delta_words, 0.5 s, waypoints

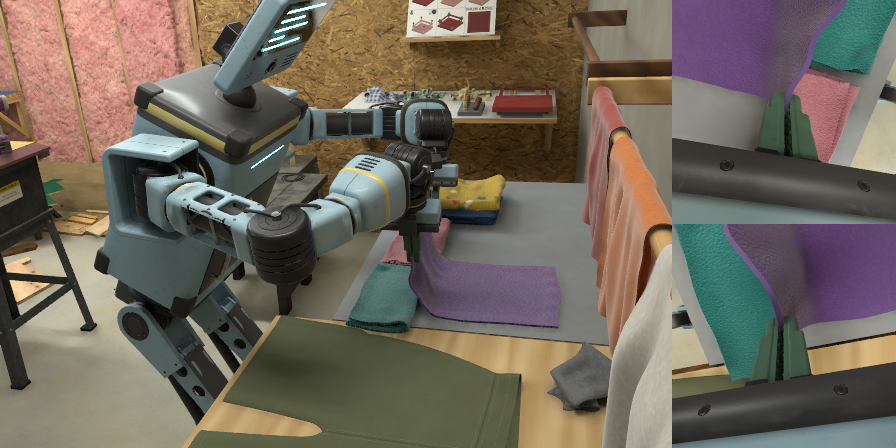R 118 550 1168, 6 98 21, 96 0 -28, 3. L 178 550 1357, -7 97 -22, -96 0 28, 3. Base. Camera 1512, -3 38 93, 100 7 0

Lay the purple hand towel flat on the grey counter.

R right 75 down 40 near 22 tipaway 3 tipleft 8 close 3 L right 75 down 42 near 23 tipaway 2 tipleft 8 close 2 B500500500
